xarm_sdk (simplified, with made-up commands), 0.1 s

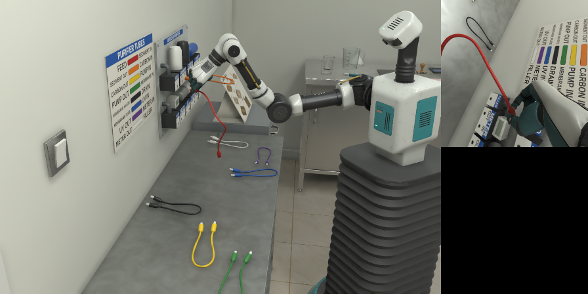R 608 -484 1177, 14 -64 -75, 87 44 -21, 2, tips 15 35 123, 16 59 124, 7 45 63, -10 43 56, -22 42 51. Base. Camera 1261 1073 1668, -40 -82 -40, -90 44 0
arm.set_servo_cartesian([608.2, -484.4, 1177.3, -164.3, 38.4, 126.9])
arm.set_gripper_position(18)
arm.move_thumb(15.4, 34.8, 122.7)
arm.move_index(16.0, 58.6, 123.9)
arm.move_middle(6.9, 45.0, 62.7)
arm.move_ring(-10.1, 43.0, 55.9)
arm.move_little(-22.0, 41.8, 51.1)
base.move(0.0, 0.0, 0.0)

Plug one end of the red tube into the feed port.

arm.set_servo_cartesian([595.5, -481.7, 1181.8, -163.6, 41.1, 140.8])
arm.set_gripper_position(0)
arm.move_thumb(19.9, 67.2, 106.5)
arm.move_index(22.9, 26.2, 105.4)
arm.move_ring(-10.2, 43.3, 55.6)
arm.move_little(-21.4, 41.4, 51.2)
base.move(-0.2, -0.1, 0.0)
